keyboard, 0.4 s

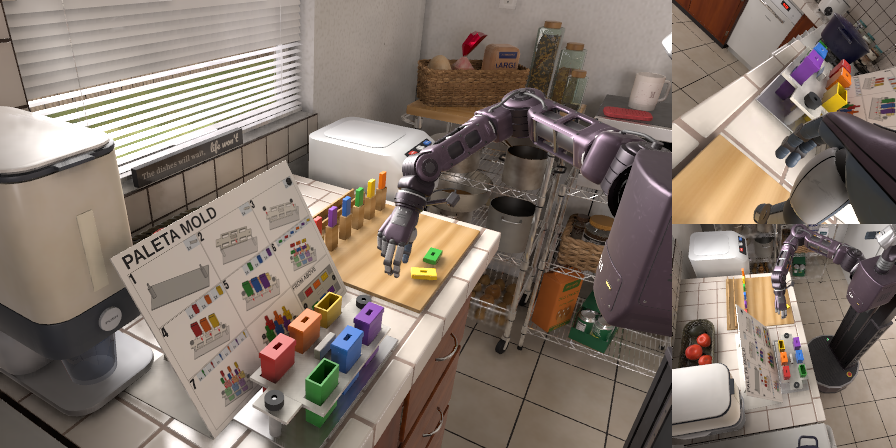R 149 571 876, 0 100 -1, -51 -1 -86, 44, tips 12 11 104, 20 67 105, 5 67 105, -8 34 55, -18 33 50. Base. Camera 643, 2 48 88, 100 -3 0

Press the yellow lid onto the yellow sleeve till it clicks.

> d32 f10 w24 q16
